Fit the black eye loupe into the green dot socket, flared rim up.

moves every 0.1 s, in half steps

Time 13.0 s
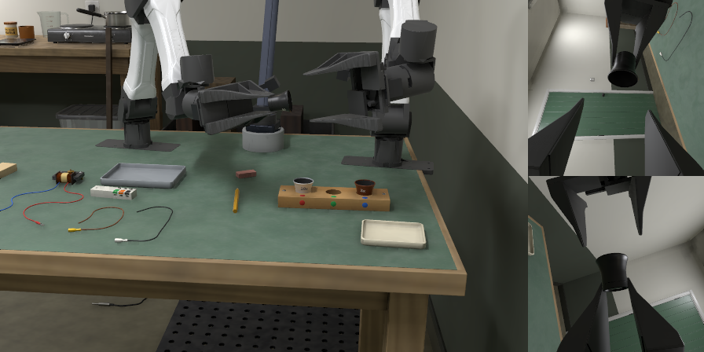C518 R503556516555488418481402502027 L521551518408508463513599490073

L471510521
L461512521500498500500
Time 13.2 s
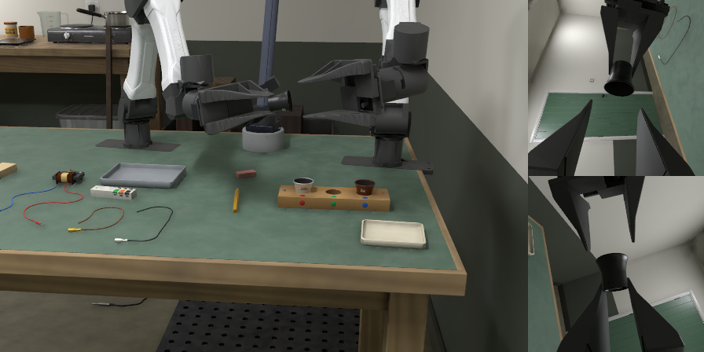C518 R503556516555488418481402502027 L518551520408508463513599490056

L459510512
L463506503
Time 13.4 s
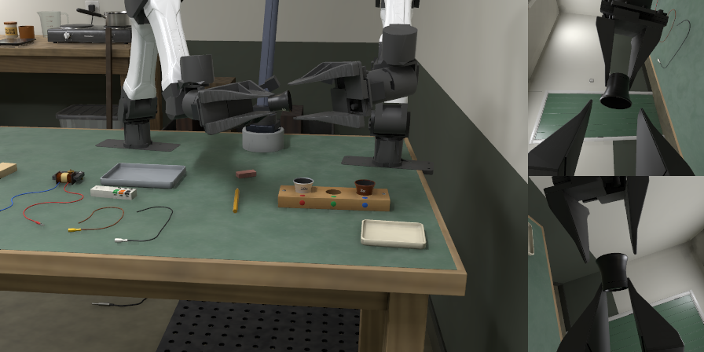C518 R503556516555488418481402502027 L514552522408508462513599490056

L474504499
L486502499
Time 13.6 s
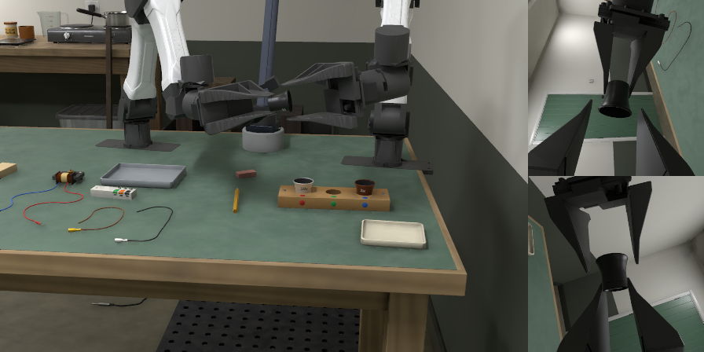C518 R503556516555488418481402502027 L511553522408508462513599491056

hold
hold
L500500498500500500474
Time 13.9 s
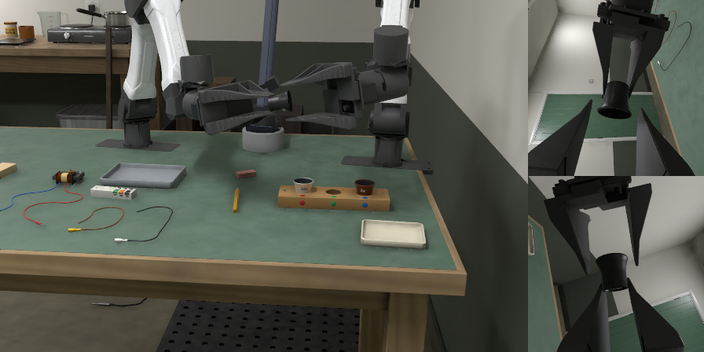C518 R503556516555488418481402502027 L511553522408508462513599490056

hold
L498498500
